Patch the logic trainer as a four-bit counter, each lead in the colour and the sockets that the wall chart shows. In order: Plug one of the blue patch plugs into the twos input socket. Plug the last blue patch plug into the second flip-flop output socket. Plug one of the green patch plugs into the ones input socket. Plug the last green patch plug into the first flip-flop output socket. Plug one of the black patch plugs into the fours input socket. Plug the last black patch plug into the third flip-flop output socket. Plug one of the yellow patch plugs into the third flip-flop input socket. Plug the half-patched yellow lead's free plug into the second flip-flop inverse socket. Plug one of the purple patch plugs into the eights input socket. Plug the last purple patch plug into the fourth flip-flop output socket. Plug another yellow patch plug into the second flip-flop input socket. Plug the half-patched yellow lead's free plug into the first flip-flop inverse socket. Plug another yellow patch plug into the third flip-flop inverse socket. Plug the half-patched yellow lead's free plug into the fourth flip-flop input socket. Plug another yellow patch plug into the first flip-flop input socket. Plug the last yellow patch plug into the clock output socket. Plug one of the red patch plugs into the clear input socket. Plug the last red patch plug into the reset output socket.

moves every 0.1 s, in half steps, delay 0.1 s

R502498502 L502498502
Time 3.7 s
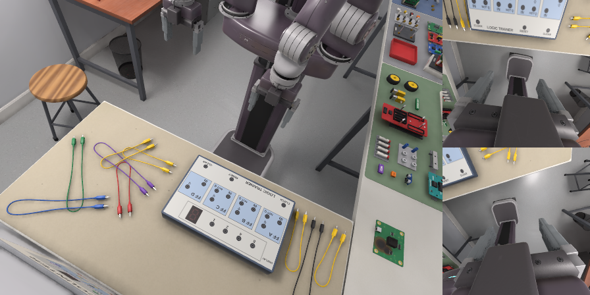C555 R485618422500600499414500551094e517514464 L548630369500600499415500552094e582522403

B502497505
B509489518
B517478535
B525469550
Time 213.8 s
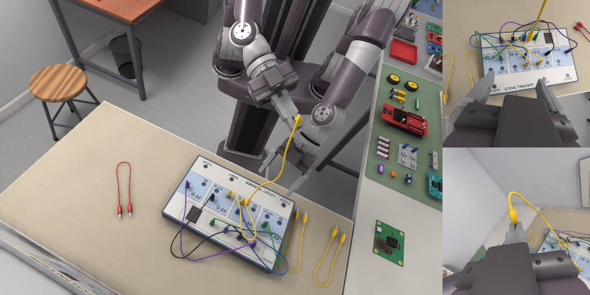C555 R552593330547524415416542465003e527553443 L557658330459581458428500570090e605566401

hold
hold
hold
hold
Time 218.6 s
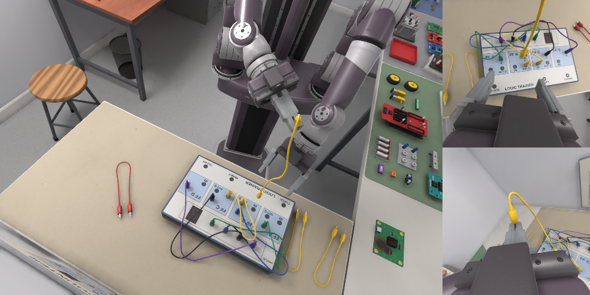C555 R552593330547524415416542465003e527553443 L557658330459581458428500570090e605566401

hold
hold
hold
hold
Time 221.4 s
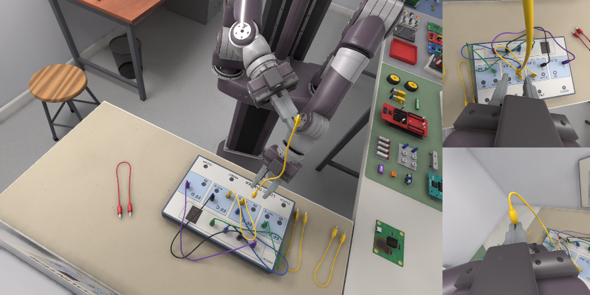C555 R552593330547524415416542465003e527553443 L544659323461583460428500569034e596565391

L474500478
L486498488
hold
hold
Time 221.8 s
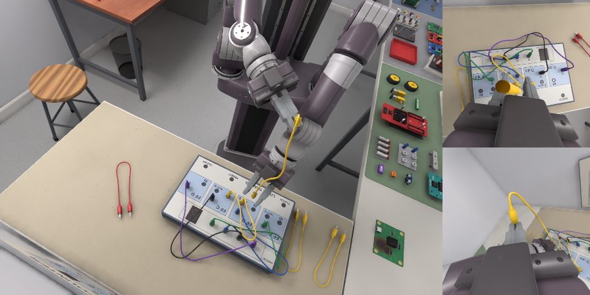C555 R552593330547524415416542465003e527553443 L540659318461583460428500569034e592568387

hold
hold
L502500502500500500466
hold
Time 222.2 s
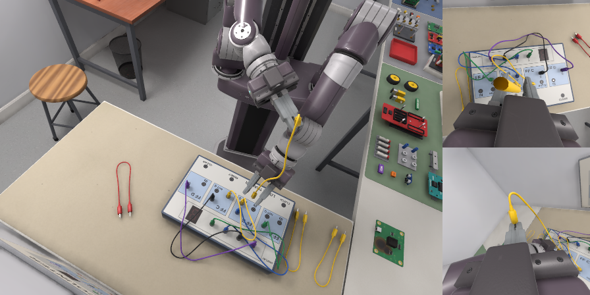C555 R552593330547524415416542465003e527553443 L540659319461583459428500569032e592568387

hold
hold
R500500502 L502500502
R500512500e500498490 L510510504
R498528496e498492476 L522524506498500502500
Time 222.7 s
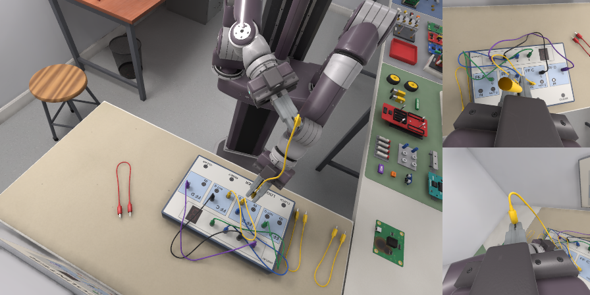C555 R552594330547524415416542465003e527553443 L540659319461583459428500569013e592568387

R496546492e498496466 L532538506496500504500e506512504
R496562490 L538548508496500504500
R494576488e494508438 L530548506e522552516
R492584486 L516540506
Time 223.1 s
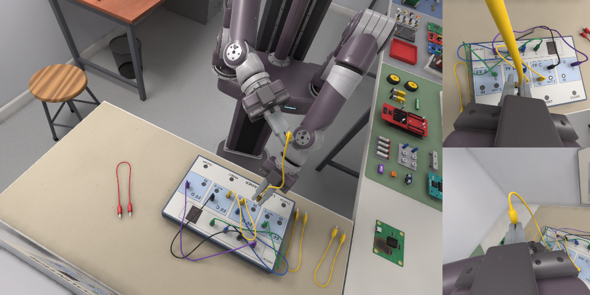C555 R551605328548524415416542465003e526553436 L546668319459581458428500569013e595572387

R490580486 L508540506
R492568488 L502536504
R494548494 L500520504
R498532498
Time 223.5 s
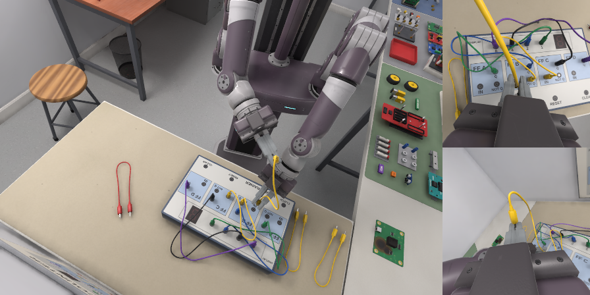C555 R549622324547524415416542465003e525557422 L547676320459581458428500570013e597582388

R500514500
hold
hold
hold
L500508500
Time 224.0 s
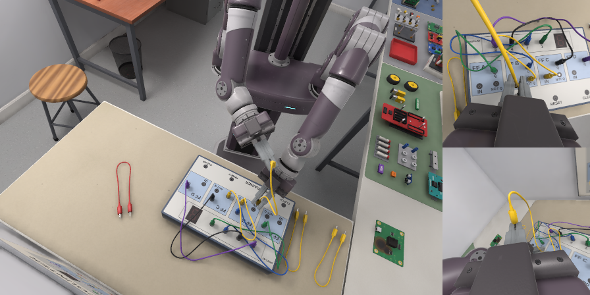C555 R548625324547524415416541465003e524559418 L547676320459581458428500570013e597582388

L498516500
L494516496
L494510494
L494506494
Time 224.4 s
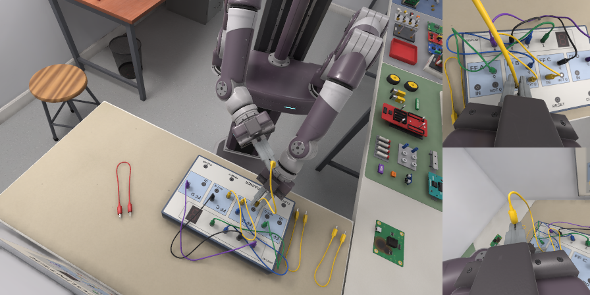C555 R548625324547524415416541465003e524559418 L547679319459581458428500570013e596585387

L496504496
L498510500
L502516502
L502512504
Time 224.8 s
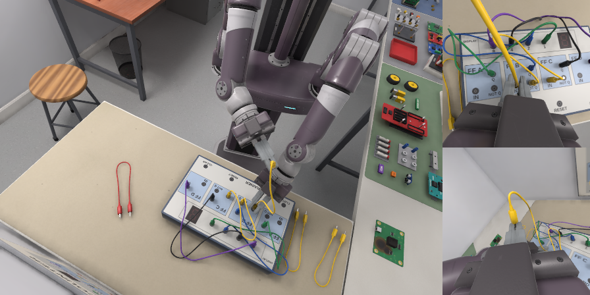C555 R548625324547524415416541465003e524559418 L546681318459581458428500570013e595587386

R500500502
hold
hold
L500514500
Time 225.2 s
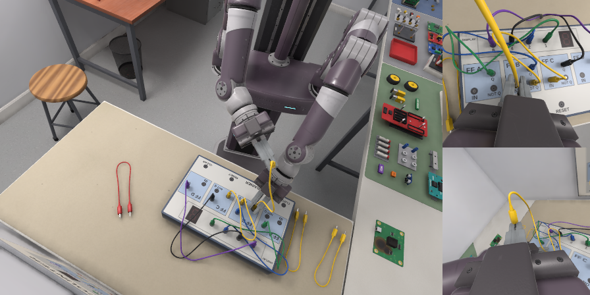C555 R548625324547524415416541465003e524559418 L546682318459580457428500569013e595588386

L498524500
L498526498
L498524498
hold
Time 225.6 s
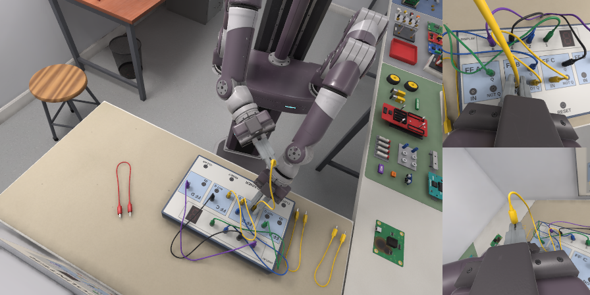C555 R549624324547524415416541465003e524559418 L546684318458580457428500570012e595591386

hold
hold
L500508500
L502500502
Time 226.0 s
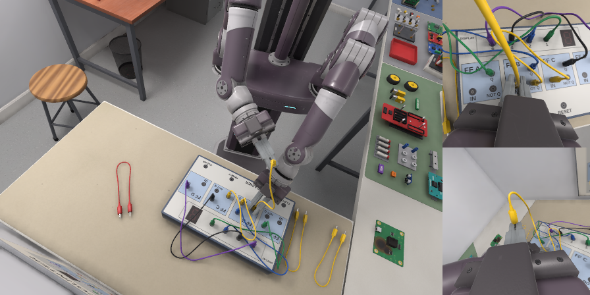C555 R549625324547524415416541465003e524559418 L546684318458580457428500570012e595591386

L502498502
hold
hold
L500498500500498500514
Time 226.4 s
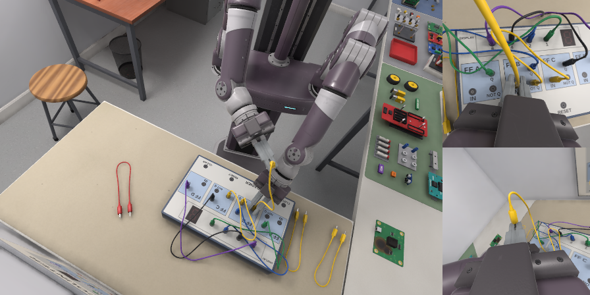C555 R548625324547524415416541465003e524559418 L546684318458580458428499570012e595590386

hold
hold
hold
L506490508
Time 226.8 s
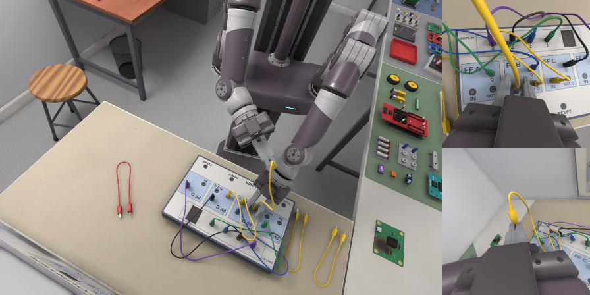C555 R548625324547524415416542465003e524559418 L546684318459580457428499569026e595590386

L514476514
L520464520
L524456524
R502498502 L524448524502500498500
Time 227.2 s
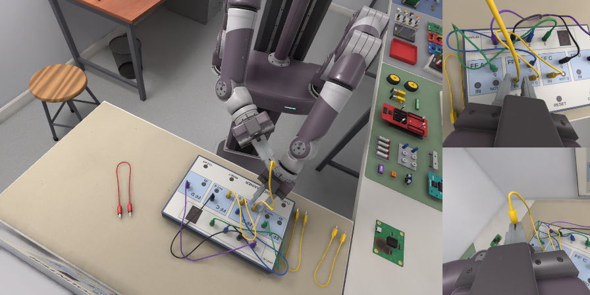C555 R548625324547524415416541465003e524559418 L549679321459580457428499569026e597586389

L526442520504498498500
L528428514506494496500
L532412510510490496500
L534400510512488496500
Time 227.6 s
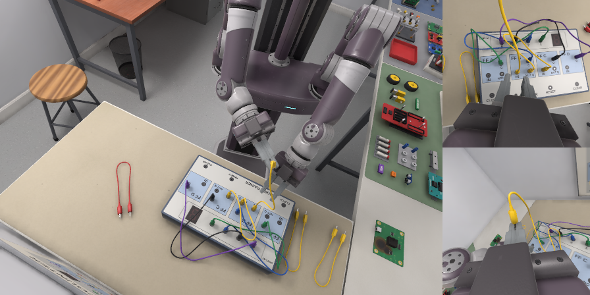C555 R548625324547524415416541465003e524559418 L554664324461582459426499567026e601572393

L536396510512488494500
L538400508512488492500
L536406506512488492500
R504504500500498504500 L530420506508490494500
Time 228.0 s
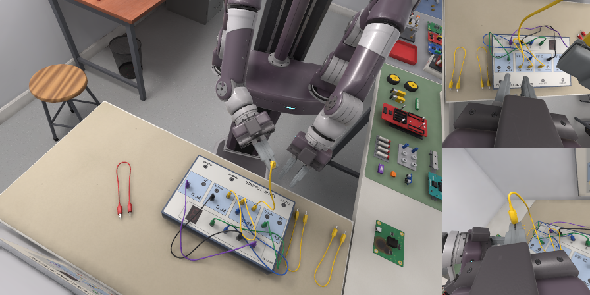C555 R548625324547524415416541465003e524559418 L561645326467587462421496561026e605556399

R510518496498496508500 L522444504506492496500
R518536490494492514500 L512464502
R526554482490488520500e504538458 L506484500502498498500e502496504
R534560478488484524500e508548458 Le500500498
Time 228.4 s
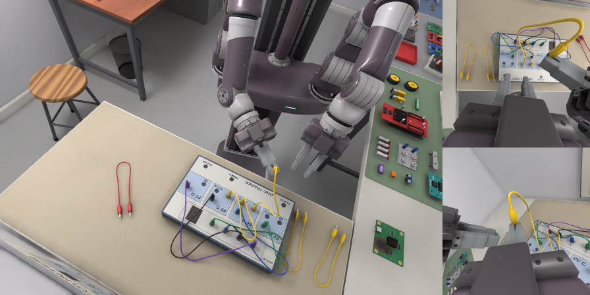C555 R551631322549526417415533460003e525562414 L566632327472589465417496556026e609553404

R540556476488484524500e512550462 Le500500498
R538546476490488522500e514546472 L500498504e500498500
R532532482494492516500e512536482 Le500500498
R520516490496494508500e508524492 Le500500498
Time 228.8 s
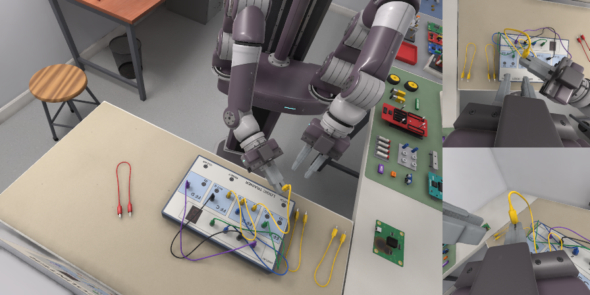C555 R559642316553528420415516449003e527572406 L566632327473589465417496556026e609552404

R508504496
hold
R500498502
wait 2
L492502490502500502500
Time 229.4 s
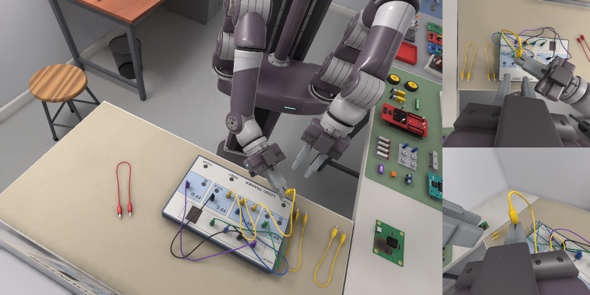C555 R561644315554528421416513448003e528575405 L566632327473589465417496556026e609552404

L484508476
L478512464502500502500
L474514460504500502500
L476510462
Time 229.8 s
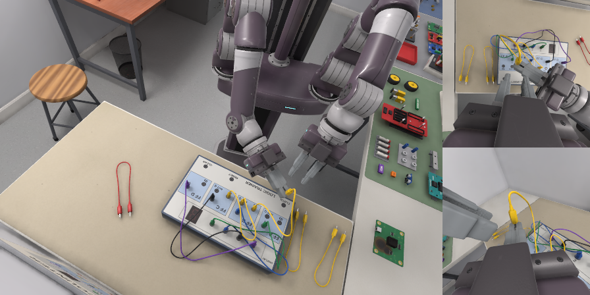C555 R561644315554528420416513448003e528575405 L563634322472590466417495556026e606555399

L478508468500500502500
L482504474
L484502478
L490500488
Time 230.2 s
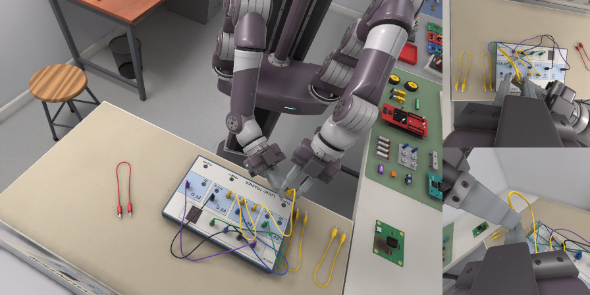C555 R561644315554528420416513448003e528575405 L558636314471590468417493555026e603559391

hold
hold
hold
hold
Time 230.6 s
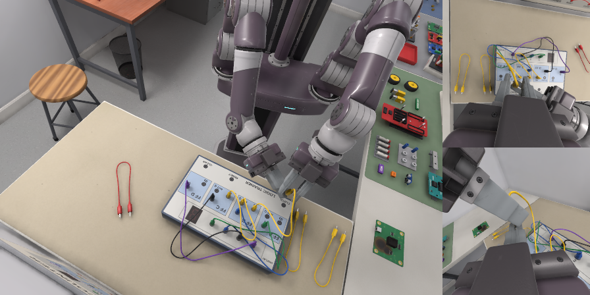C555 R561644315554528421416513448003e528575405 L557637312471590468417493555026e602560389

L500498502500500500474
hold
hold
hold
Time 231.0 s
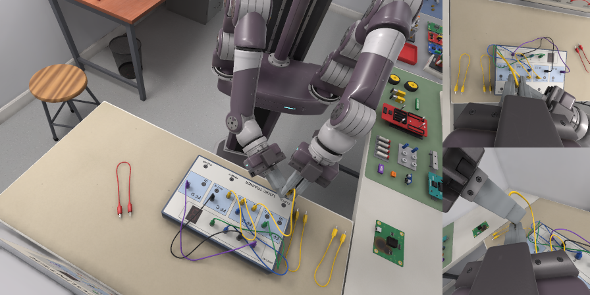C555 R561644315554528421416513448003e528575405 L557637312471590468417493555012e602560389

hold
hold
R500498502500500500532
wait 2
L502498502
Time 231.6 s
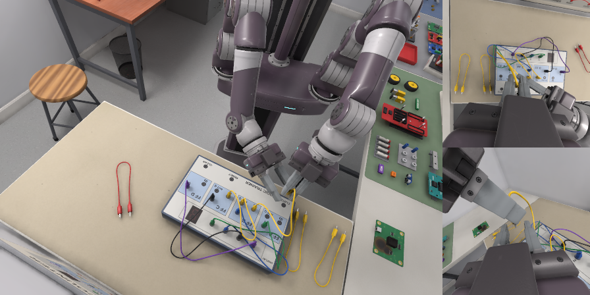C555 R561644315554528421416513448035e528575405 L557637312471590468417493555011e602560389

R496498510502500504500
R486498524510500508500
R472498534516502510500
R456496538520504512500
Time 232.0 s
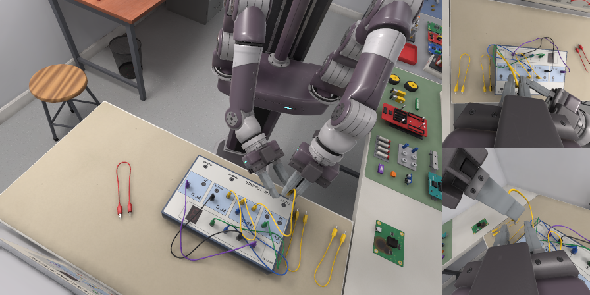C555 R559644318553533422415513448035e527573407 L557637312471590468417493555011e602560389

R434498536524506514500 L502504506498502500500
R412500534528510514500 L508516514494502502500
R394502534532514516500 L516530524488504504500
R388504534532516518500 L524544534482508506500
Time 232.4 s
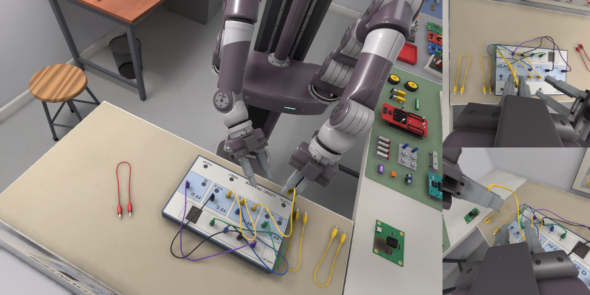C555 R543644325544552427411513456035e523565415 L558639314469589465418494557011e602559390

R386504536530518518500 L526554538482508506500
R384508538530520516500 L524560534484506504500
R384512538530520514500 L518560522486504500500
R384514540530522514500 L512560510492502500500
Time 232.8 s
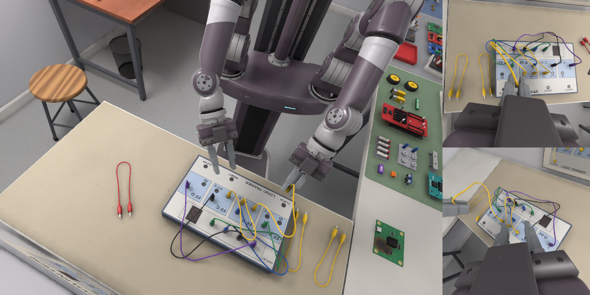C555 R518645332528572436405510470035e518559418 L563651321464582456421498562011e605558394

R386514542528522514500 L504560502496502500500
R388516544526524512500 L498562500
R392516542524524512500 L492556496
R406514536520520512500 L490544490
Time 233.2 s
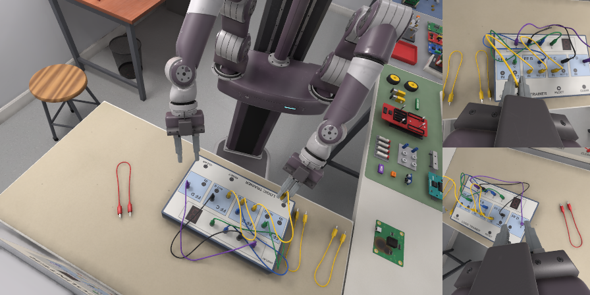C555 R496648340513584447401507486035e512556419 L563663320463581454422500562011e604568393

R424510530516516510500 L488538486
R446508522512512508500 L486532484
R468504514508508506500 L486526484
L486524484
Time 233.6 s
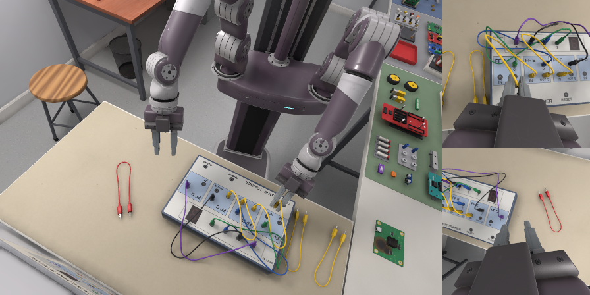C555 R479651346501590457400501499035e508557418 L560673317463581454422500563011e602576388

L490516488
R502498502
hold
hold
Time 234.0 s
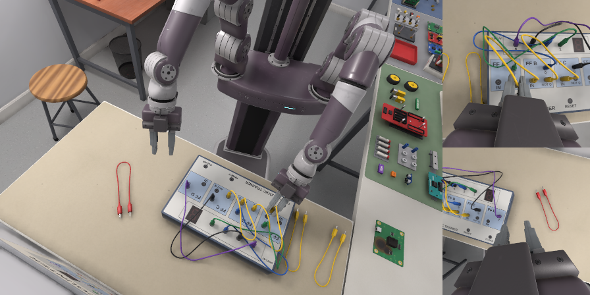C555 R478651346500591458400500500035e507557417 L558676314463581454422500563011e600581385

hold
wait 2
R504498502
hold
hold
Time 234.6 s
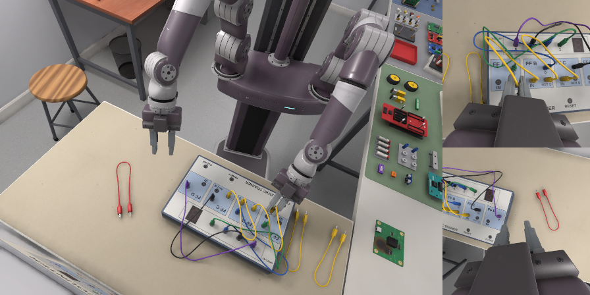C555 R478651346500591458400500500035e508557417 L558676314463581454422500563011e600580385

hold
L500508500
L498516498
L498514496
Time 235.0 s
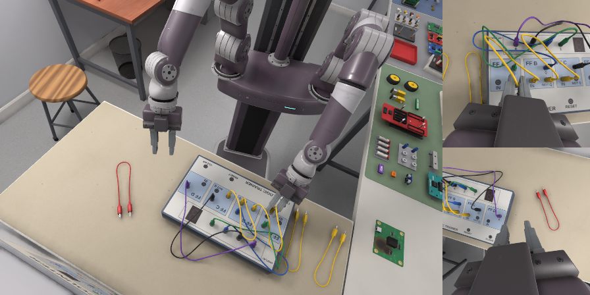C555 R478651347500591458400500500035e508557417 L558678314463581454422500563011e600581385

L496508494
L496506494
L496506494
L500512498
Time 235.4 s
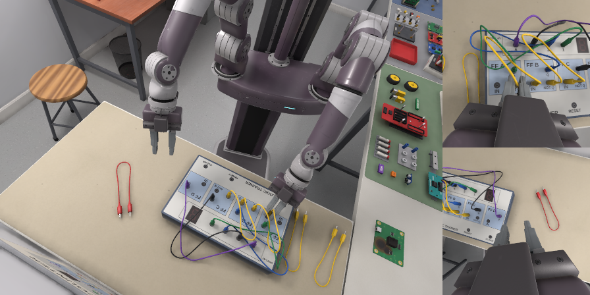C555 R478651346500591458400500500035e508557417 L557680313463581454422500563011e599584384

L502518502
L502520502
hold
hold
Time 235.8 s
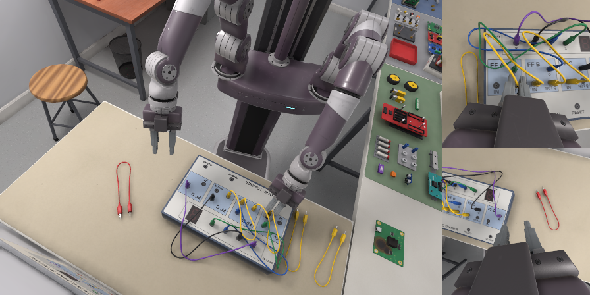C555 R478651347500591458400500500035e508557417 L557682313463581454422500563011e599586383

hold
L500514500
R500498500 L500524500
L500526500
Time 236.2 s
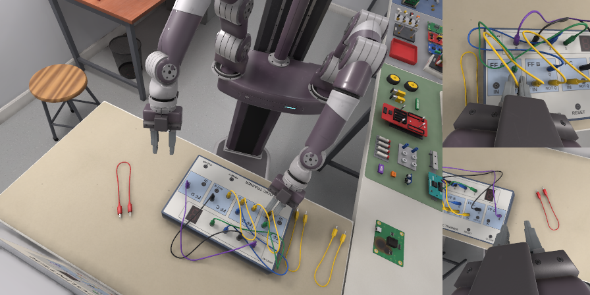C555 R478651347500591458400500500035e508557417 L557682313463580454422500563011e599587383

L500528498
hold
hold
hold
L500510500
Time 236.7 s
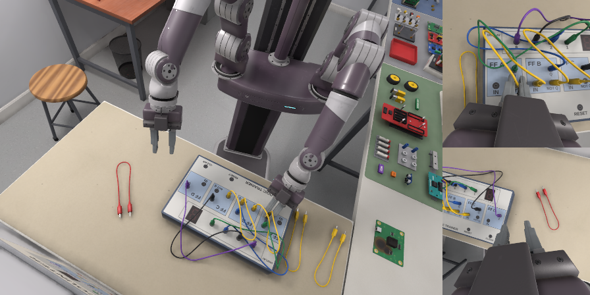C555 R478651347500591458400500500035e507557417 L557684313463580453422500563011e599589383

L502500502
L502498504
hold
hold
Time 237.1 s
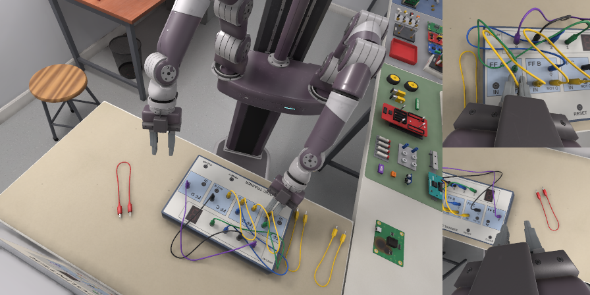C555 R478651346500591458400500500035e507557417 L557684313463581454422500563011e599588384

hold
L502498504500500500515
hold
hold
